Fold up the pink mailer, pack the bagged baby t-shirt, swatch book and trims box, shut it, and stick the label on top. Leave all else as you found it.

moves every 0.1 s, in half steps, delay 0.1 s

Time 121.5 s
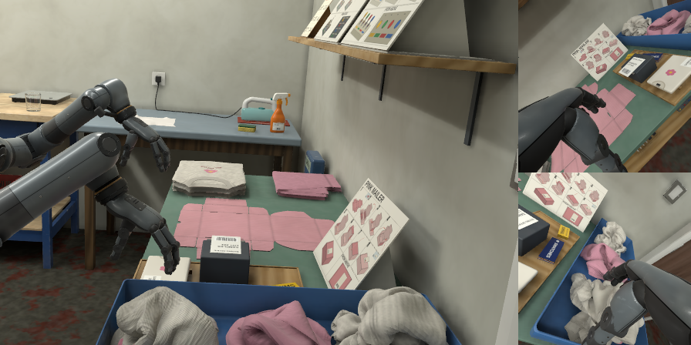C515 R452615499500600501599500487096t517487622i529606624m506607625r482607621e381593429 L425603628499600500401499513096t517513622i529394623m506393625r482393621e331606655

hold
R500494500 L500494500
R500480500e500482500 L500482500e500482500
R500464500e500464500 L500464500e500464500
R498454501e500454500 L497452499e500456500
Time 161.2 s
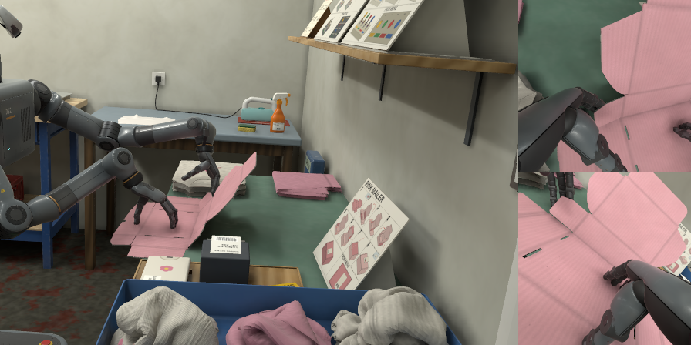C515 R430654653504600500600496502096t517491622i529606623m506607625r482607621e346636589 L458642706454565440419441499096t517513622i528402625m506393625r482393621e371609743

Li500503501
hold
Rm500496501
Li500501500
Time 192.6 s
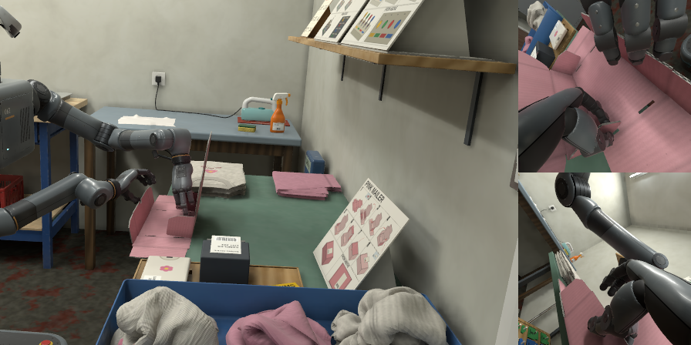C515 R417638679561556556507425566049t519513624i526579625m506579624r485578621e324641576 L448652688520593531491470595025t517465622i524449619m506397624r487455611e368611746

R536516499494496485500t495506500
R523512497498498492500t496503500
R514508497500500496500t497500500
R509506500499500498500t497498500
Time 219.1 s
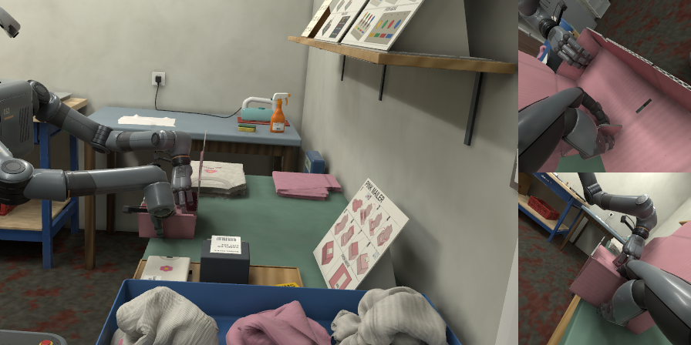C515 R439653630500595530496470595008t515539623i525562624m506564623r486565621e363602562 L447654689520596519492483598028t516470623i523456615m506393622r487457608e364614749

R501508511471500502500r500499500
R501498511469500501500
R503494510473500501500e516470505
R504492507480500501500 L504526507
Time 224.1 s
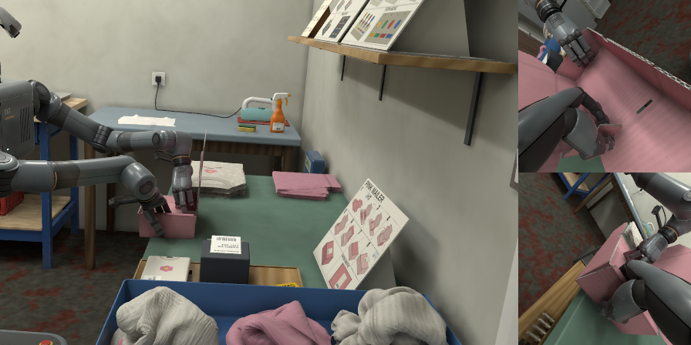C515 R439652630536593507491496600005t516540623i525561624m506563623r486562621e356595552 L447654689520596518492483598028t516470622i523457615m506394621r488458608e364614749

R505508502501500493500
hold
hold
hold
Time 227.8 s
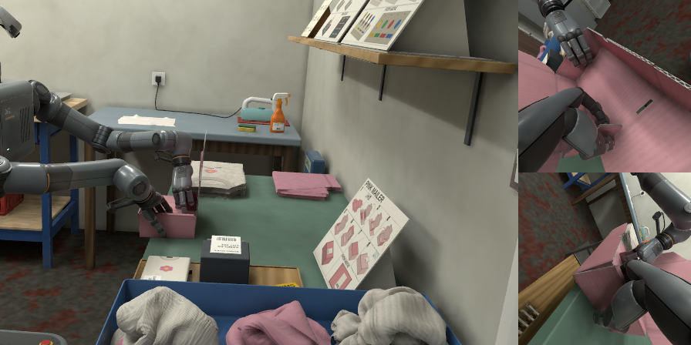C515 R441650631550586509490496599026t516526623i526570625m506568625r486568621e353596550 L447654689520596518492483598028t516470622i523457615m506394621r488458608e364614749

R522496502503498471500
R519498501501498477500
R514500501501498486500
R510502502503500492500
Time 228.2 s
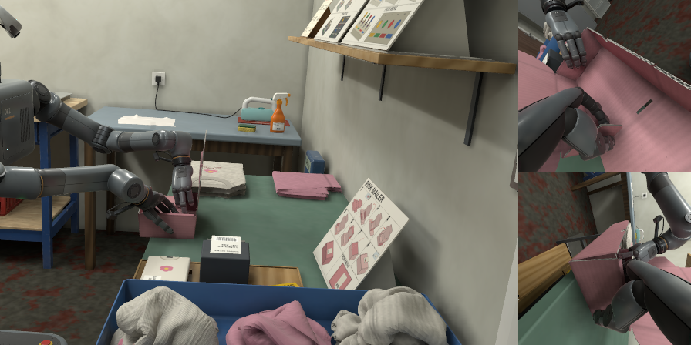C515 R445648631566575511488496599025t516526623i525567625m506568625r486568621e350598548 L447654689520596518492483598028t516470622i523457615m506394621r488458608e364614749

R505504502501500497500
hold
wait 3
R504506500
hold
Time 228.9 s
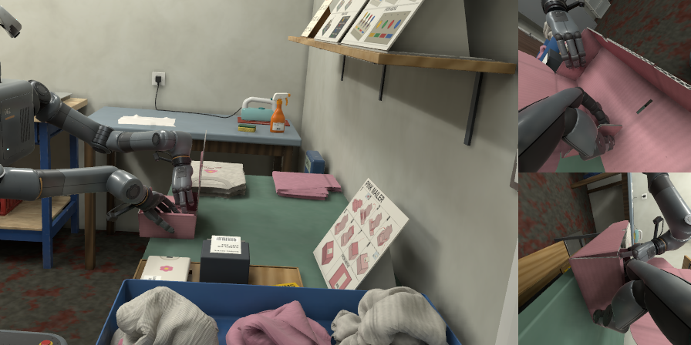C515 R446648631567573512488495599025t516526623i525567625m506568625r486568621e349598548 L447654689520596518492483598028t516470622i523457615m506394621r488458608e364614749

hold
R504504500
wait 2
Rt500504500i499494500m500494500r500495500
hold
Rt500504500i499494499m500494499r500495500
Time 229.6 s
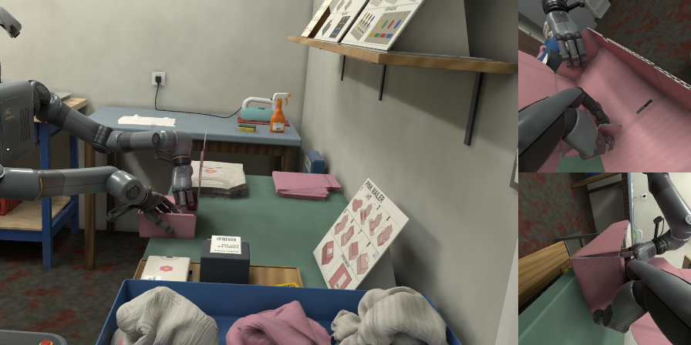C515 R446648631567573512488495599023t516527623i525566625m506566625r486567621e349599548 L447654689520596518492483598028t516470622i523457615m506394621r488458608e364614749

Rt500504500i499494499m500494499r500495500
Rt500504500i500499500m500495500r500495500
Rt500504500m500501500r500495500
Rt500504500m500502500r500495500
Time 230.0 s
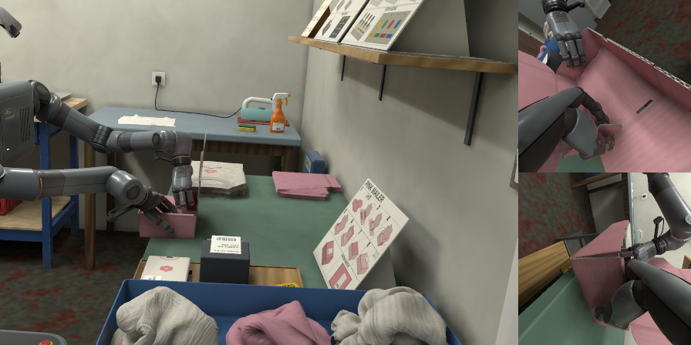C515 R446648631567573512488495599011t516532623i525560625m506560625r486560621e349599548 L447654689520596518492483598028t516470622i523457615m506394621r488458608e364614749

Rt500504500r500500499
Rt500504500r500500499
Rt501500500i500499500m500499500r500498499
Rt501503499i500496499m500498499r500499499
Rt501507498i499494498m500497499r500498499
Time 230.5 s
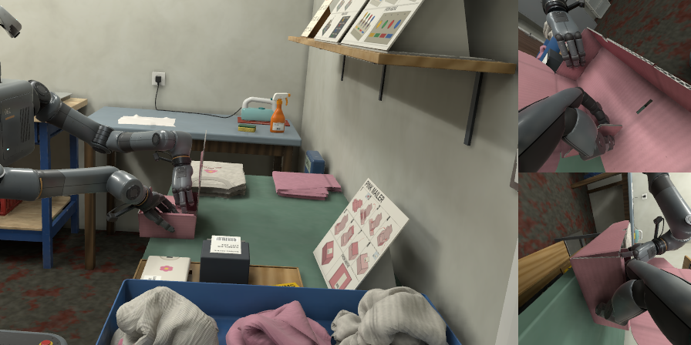C515 R446648631567573512488495599009t517537624i525562625m506562625r486560621e349598548 L447654689520596518492483598028t516470622i523457615m506394621r488458608e364614749

Rt501509497i499493498m500497499
Rm500497499
Rt501508497m500497499
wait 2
R504504500
R504506500
R504510500
R504516500
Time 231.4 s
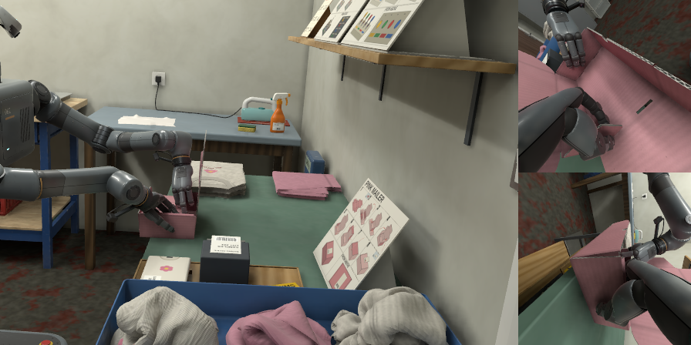C515 R446648631567573512488495599005t517538623i525559625m506560624r486560621e349599548 L447654689520596518492483598028t516470622i523457615m506394621r488458608e364614749

R504520500
R504524500
R504524500
R504522498
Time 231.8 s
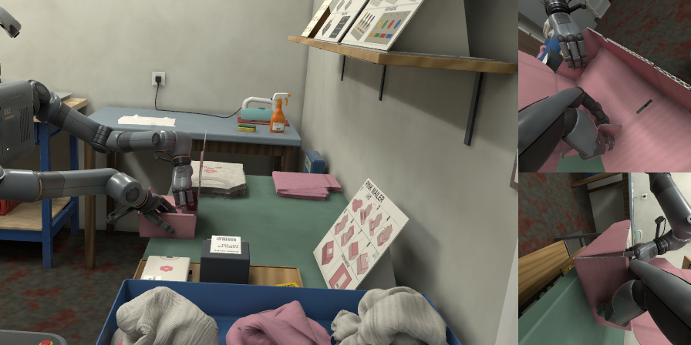C515 R446650631568572512488495599005t515538623i525559625m506560624r486560621e349599549 L447654689520596519492483598028t516470622i523457615m506394621r488457608e364614749

R504520498
hold
hold
R504522498
R504524500
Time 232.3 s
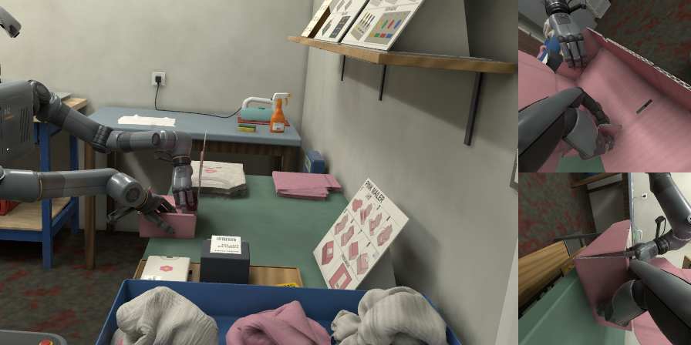C515 R446650631568573512488495599005t515538623i525559625m506559624r486559621e349599549 L447654689520596518492483598028t516470622i523457615m506394621r488457608e364614749

R504528498
R504532498
R504536498
R504538498
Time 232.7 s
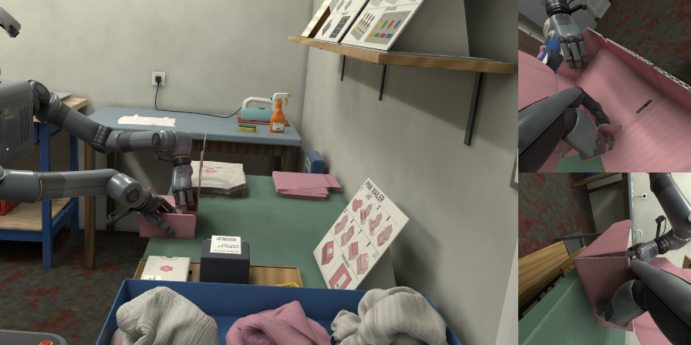C515 R446650631567573512488495599005t515537623i525559624m506559624r486559621e350600549 L447654689520596519492483598028t516470622i523457615m506394621r488457608e364614749

R504540498
R505542497
hold
hold
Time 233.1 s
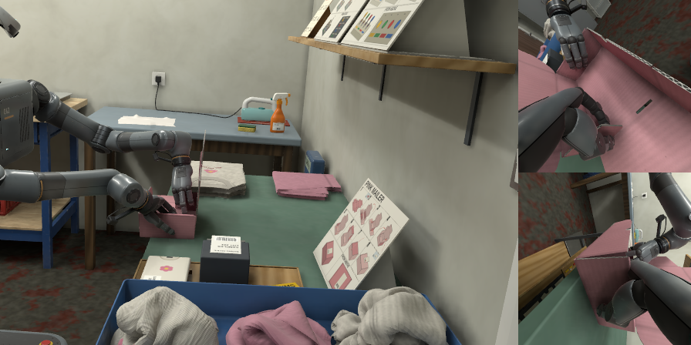C515 R446651631567574512488495599005t515537623i525558624m506559624r486559621e350600549 L447654689520596518491483598028t516470622i523457615m506394621r488457608e364614749

hold
hold
hold
hold
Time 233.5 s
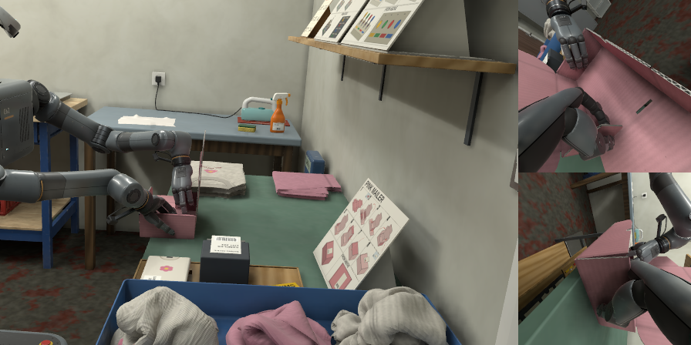C515 R446651631566574512488495599005t515537623i525558624m506559624r486559621e350600549 L447654689520596518491483598028t516470622i523457615m506394621r488457608e364614749

hold
Rt503513496i500494498m500497499 Lt502492498i500503498m500499501r500503499
R505536497499500498500t504521492i499489496m500495498r500498499 Lt500498499i500501499m500499500r500501500
R505534497498500501500t505526489i499486494m500493497r500497499 Lt500501500i500499500r500499500
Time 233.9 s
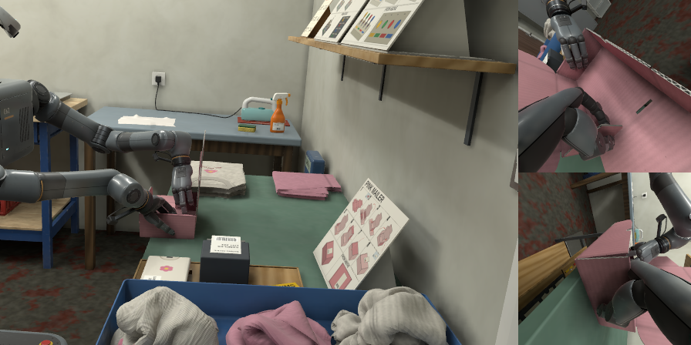C515 R446651631566574511488495599005t514537623i524558624m506559624r486559621e350600549 L447654689520596518491483598029t516471622i523456615m506394621r488457609e364614749

R505532497499500503500t506526489 Lt500501500i500498500m500498500r500498500
R505530497499500503500i499486494 Lt500501500i500498501m500498501r500498500
R505528497497500504500 L504522503t500502500i500497501m500497501r500497501
R505526497497500504500 L503518501t500513500i501482506m500498502r499486507
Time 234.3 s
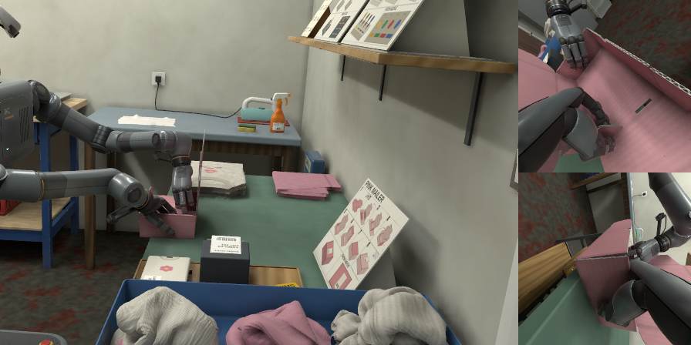C515 R446651631565575511489495599004t514538623i524557624m506558624r486559620e350600549 L447654689520596518491483598033t515473623i524454616m506392620r487455609e364614749

R505524497498500505500 L502514499t501524500i502471508m500501503r498472510
R505524497498500505500 L503508496t501519501i503469507m500501505r497468509
R505522497498500505500 L503502492504500503500t501509500i502478503r498477505
L501496486496502502500i501487501m500499504r499485502
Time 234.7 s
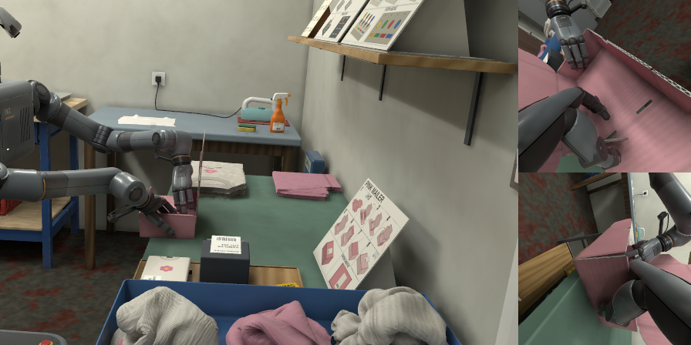C515 R446651631564577510489496599004t514538622i524558624m506558624r486559620e351600550 L447653689519596519491483598069t516494623i526423624m506394624r485424620e364614749

L503490476488502499500i501492500m500502501r499492501
L503484467482504496500m500510499
L502484461481508494500i500499500m500511499r500498500
L502490456488516490500m500509499
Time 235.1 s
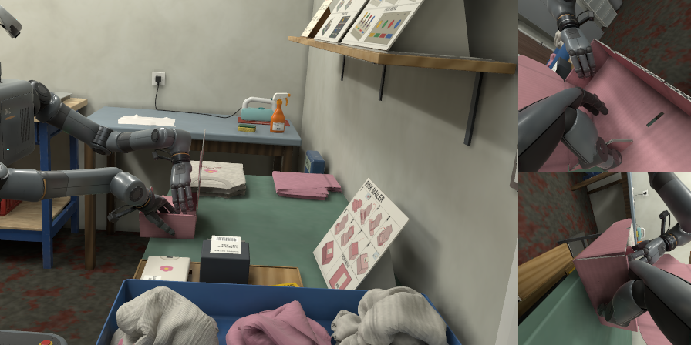C515 R446651631563577510489496599004t514538622i524558624m506558624r486559620e351599550 L447650683521597508493493600071t517495623i527413625m506400625r484413621e364615748

L503498453497524486500t500499501m500510500
L508502455502530483500t500493501i500502500m500498500
L513504461504532482500t501487500i500506500m500497500
L520506469503534485500t501483499i499508500m500498500
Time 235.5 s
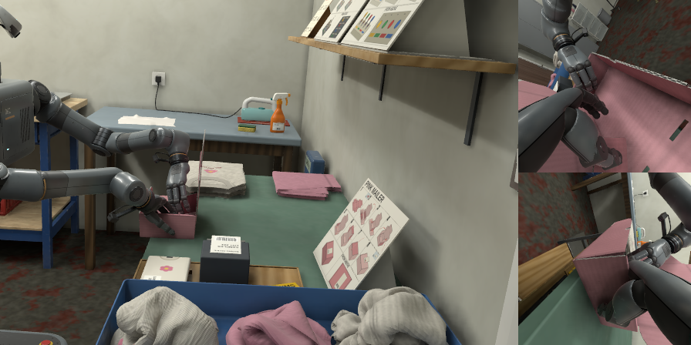C515 R446651631563577510489496599004t514538622i524558624m506558624r486559620e351599550 L448648673533594500512495599066t517492624i527414625m506406625r484413621e366615745

L525506478501530488500t500489499m500503500
L523506488501522493500t499511500i501494500m500508500
L520504494500514496500t499517500
Lt499517500
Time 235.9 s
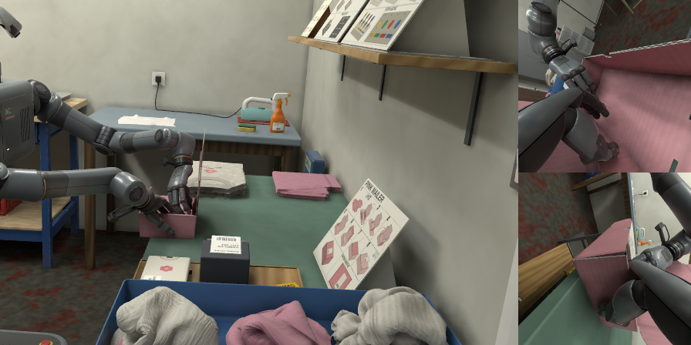C515 R446651631563577510489496599004t514538622i524558624m506558624r486559620e351599550 L452649668540591494531493595057t517487624i527416625m506410625r484413621e370613740

Lt498511500
Lt498508500
Lt498505499
Lt498502499
L504496503500494504500t498501499
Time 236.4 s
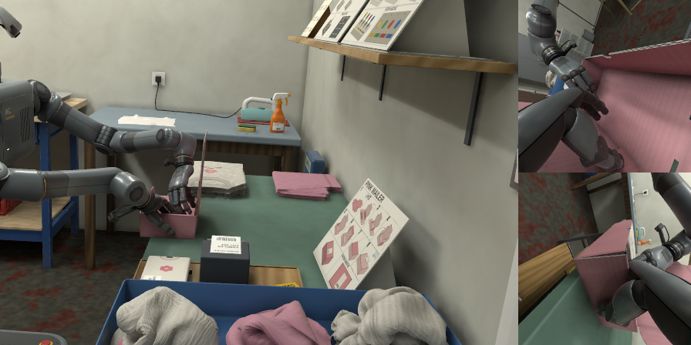C515 R446651631563577510490496599004t514538622i524558624m506558624r486558620e351599550 L452649668541591493532493594070t518499624i527413625m506413625r484413621e370612739

L498486505500486509500t498500500
L491468509497476515500t498498500
L486454512495466521500t499497500
L482450521493460526500t499497500
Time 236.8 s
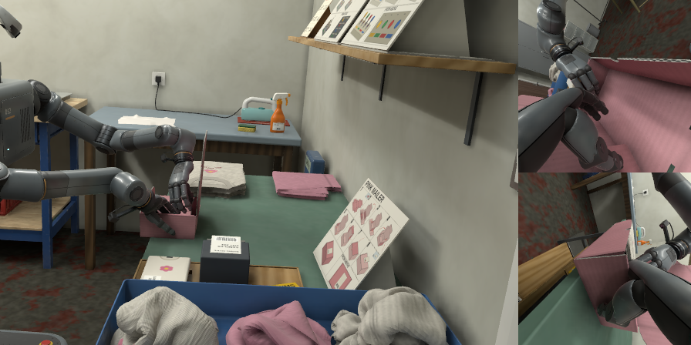C515 R446651631563577510490496599004t514538622i524558624m506558624r486558620e351599550 L451644670535593496522495597070t516499623i527413625m506413625r484413621e370612741

L478454532492458527500t500497500
L473464548486458525500t501497500
L468474564481458524500
L460482573478460523500
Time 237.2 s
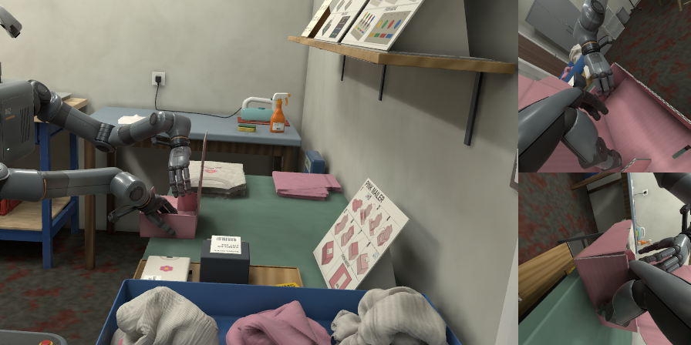C515 R446651631563577510490496599004t514538622i524558624m506558624r486558620e351599550 L445634677518598498491504600066t516495623i527413625m506413625r484413621e366612748

L452488573478460518500
L440496561480462508500
L428504547480464501500
L425520533479466495500
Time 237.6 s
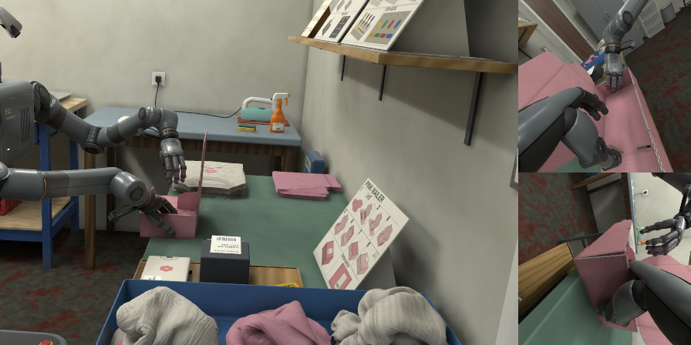C515 R446651631563577510490496599004t514538622i524558624m506558624r486558620e351599550 L435630691509599487463516592065t516494623i527413625m506413625r484413621e349619762

L432538522478472489500
L459550513477480487500
L492554502478490484500
L523546497479498486500
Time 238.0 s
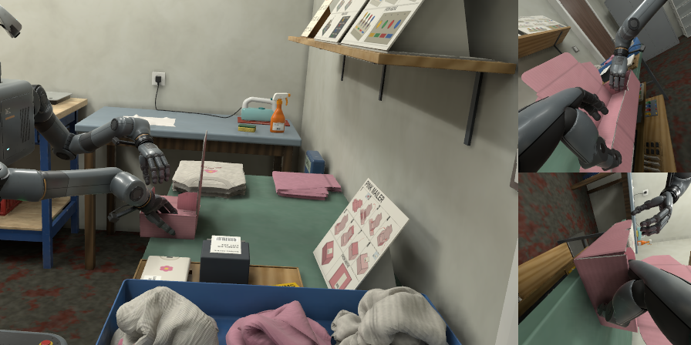C515 R446651631563577510490496599004t514538622i524558624m506558624r486558620e351599550 L418636697521594472444535575065t516494623i527413625m506413625r484413621e321628766

L546532494480504488500
L556516486482512487500
L555506476483520489500
L548500463484530491500
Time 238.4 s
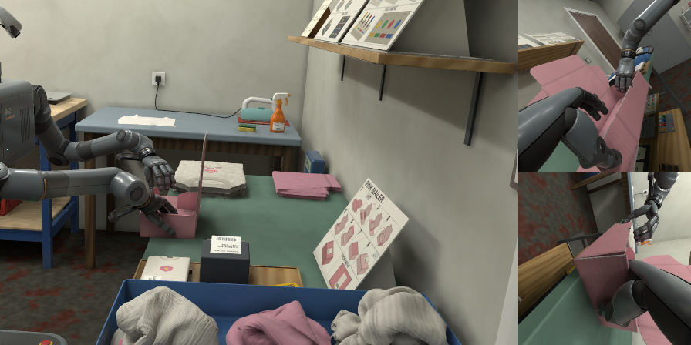C515 R446651631563577510490496599004t514538622i524558624m506558624r486558620e351599550 L426643695530585457451552570065t517495623i527413625m506413625r484413621e320632762

L538500453485538492500
L526500443488544495500t501498501
L513500439494546497500
L501500441499540498500
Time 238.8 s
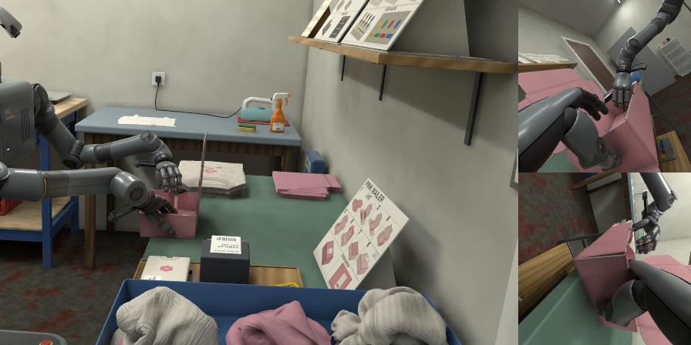C515 R446651631563577510490496599004t514538622i524558624m506558624r486558620e351599550 L433642685521578441474563573066t517495623i527413625m506413625r484413621e336632755

L491502444503532501500
L486504456504522503500t500497500
L487504471504514503500
L494504485503506501500
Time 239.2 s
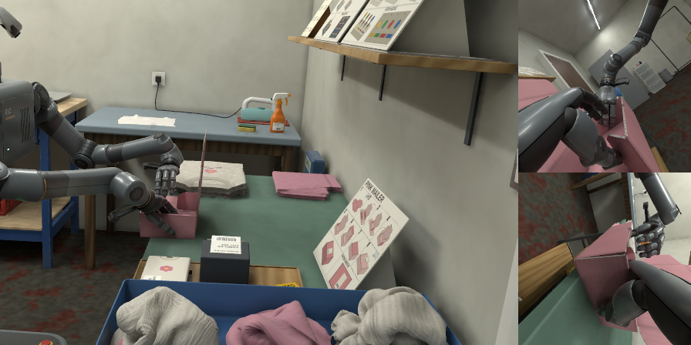C515 R446651631563577510490496599004t514538622i524558624m506558624r486558620e351599550 L431642673505578438494563578065t517494624i527413625m506413625r484413621e347630749

L499502494
hold
hold
Lt501499500
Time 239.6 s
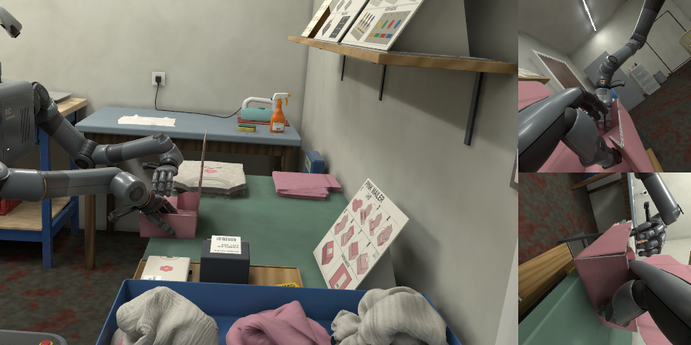C515 R446651631563577510490496599004t514538622i524558624m506558624r486558620e351599550 L429642671504579438496562579064t517493624i527413625m506413625r484413621e348630749

Lt501500500
hold
hold
L504504500
L506504499
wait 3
Rt503513496i499493498m500497499r500499500 L509494509502494504500t500496500i500505500m500505500r500505500
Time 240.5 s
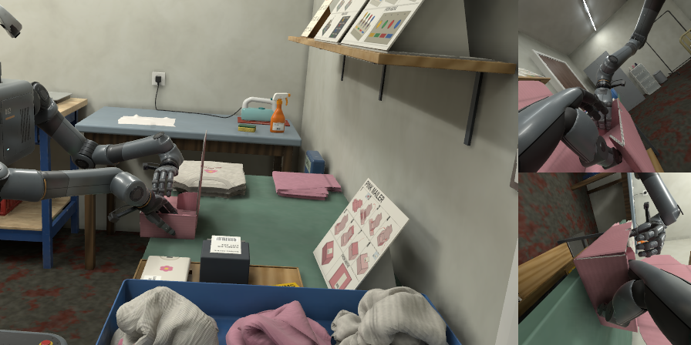C515 R446651631563577510490496599004t514538622i524558624m506558624r486558620e351599550 L430642671504579438496562579064t517493624i527413625m506413625r484413621e348630749

R501518497t500501500i500499500m500499500r500499500 L516484521504486507500i499510500
R501514497t500499500i500501500m500501500r500501500 L519474535508474511500t500496500i500505500m500505500r500505500
R504510498499502503500t500499500i500501500m500502500r500502500 L516466543511462517500t500496500i500505500m500506500r500505500
R503504496t501499500i500502500m500502500r500503500 L504460546512456519500t500496500i500502500r500504500
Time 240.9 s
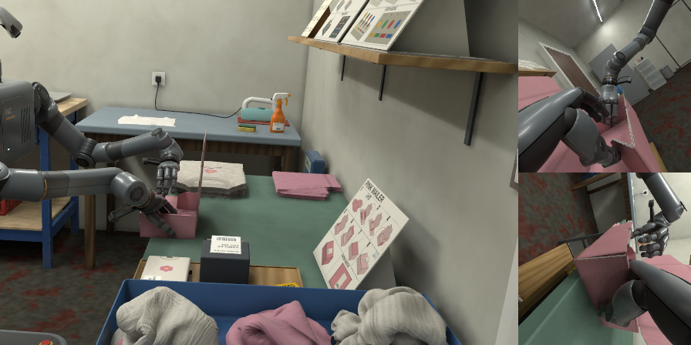C515 R446652631562577510490496599007t513536623i525559625m506559624r486559621e351599550 L432639676506581442484558580055t517490624i527420625m506418625r484418621e346628752

R501500497t501498500i500503500m500503500r500503500 L494462544511452521500t500496500r500503500
R500498500499500503500t502490500i501509500m500508500r499508500 L488472542506452520500t500499500i500501500m500501499
R501496502498500510500t502485500i501514500m500513500r499510500 L486480541500450518500t500495499i500504499m500502499
R501496502498502517500t502482500i502517500m500514500r499515500 L481492537492450515500t500499500i500501500m500500499e434518512
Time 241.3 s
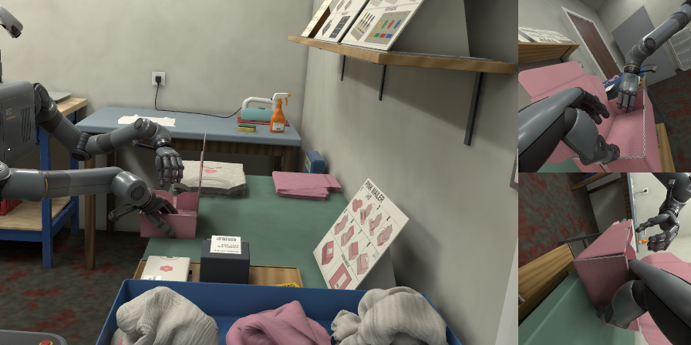C515 R446652631561579508491496600015t515532623i525564625m506564624r486564621e352599550 L432631687513587452448547572047t517486624i526422625m506422625r485422621e337625763

R499494503496502522500t501486500m500512500 L478500536485450515500t500499500i500499500m500499500e426532496
R497494504496502527500r499509500 L477506537482450514500e422538485
R497496504495502530500 L477506537482448514500e426540471
R497498506495502530500 L477506537485448515500e429544456
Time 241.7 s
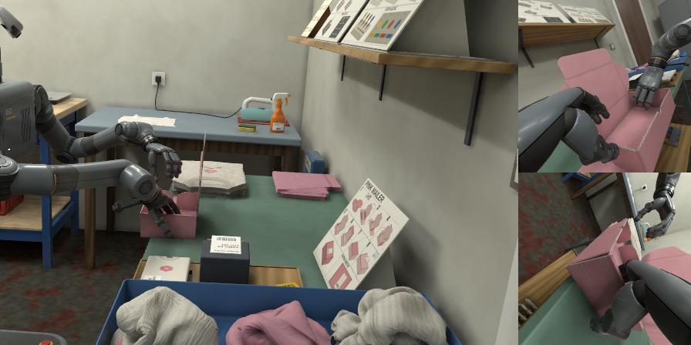C515 R446651631548588506492497600049t516514623i527580625m506580624r485579621e356597552 L428630695521584451421545542045t517484624i526423625m506422624r485422621e322631763

R496500509493502529500 L476508535485450515500
R494502510493502529500 L476514531481450512500
R495502507494502531500 L475520529479452511500
R495502507494502531500 L474528523473456510500
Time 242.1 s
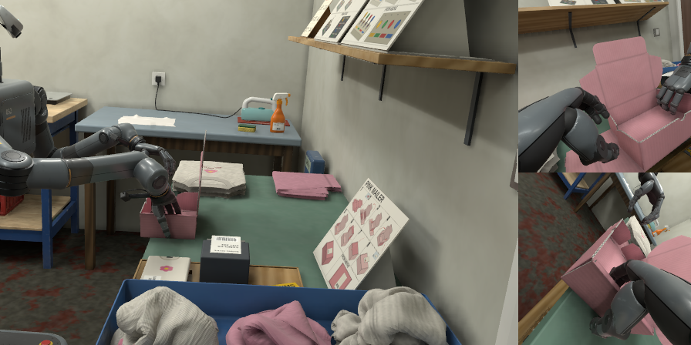C515 R444651633527596501494501600051t516513623i527581625m506580624r484581621e363595558 L423632703533581451408539503046t517484624i526422625m506422624r485422621e307640752

R496502509493500529500 L471536518470456507500
R495504507493500526500 L469540514469456505500e421514402
R496506505494502523500 L471542513466456504500e426498424
R497512504497502515500 L471542513466456504500e432490436
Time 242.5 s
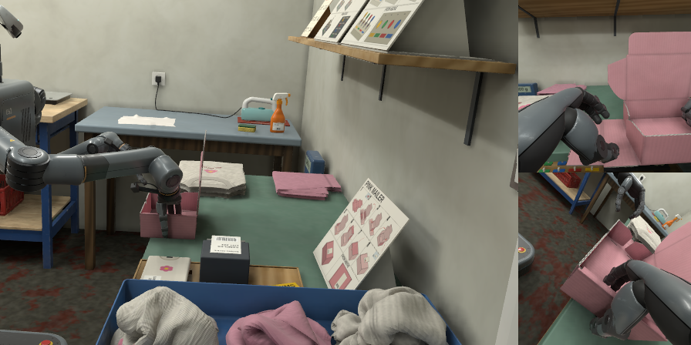C515 R442652634505600496493504600051t516513623i527581625m506580624r484581621e370594566 L417638707546571447412530464046t517484624i526422625m506422624r485422621e290645732

R500516504499500507500 L470540511468456503500e439486435
R498520501m500501501 L472538510468458503500e447482429
R499524498498500501500m500503501 L476536510471462504500e458480429
Ri500503501 L483528507480472504500e473484444
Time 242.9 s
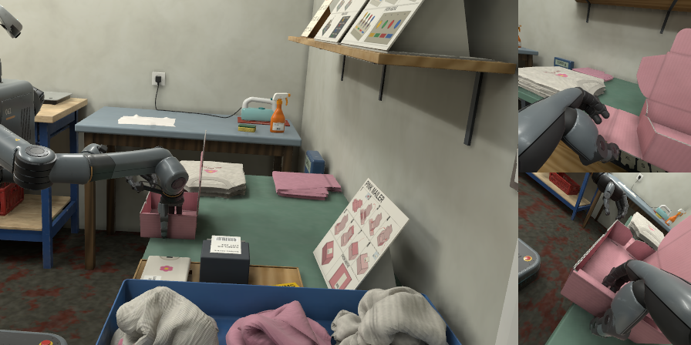C515 R441653635497600496494504600049t516513623i526579624m506578623r484581621e372594569 L410646710562559449429514431046t517484624i526422625m506422624r485422621e276642717

Ri500504501m500504502 L491518505488482502500e485490463
Rm500505502 L497510504494492501500e493496483
Ri500505501m500506502 L503506501498498501500e498500496
hold
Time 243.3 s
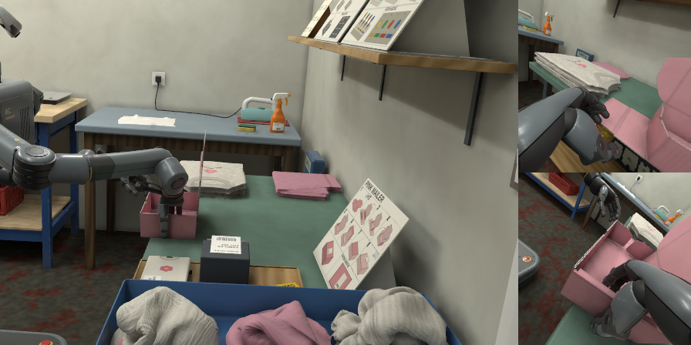C515 R441653635497600496494503600049t516513623i526578624m506578624r484581621e372594570 L407649711569555452441505420046t517484624i526422625m506422624r485422621e272639708

Ri500505501m500506502
Ri501506500m500507502
Le499502528
Ri501506500m500507502 L503502501498500501500e499504557
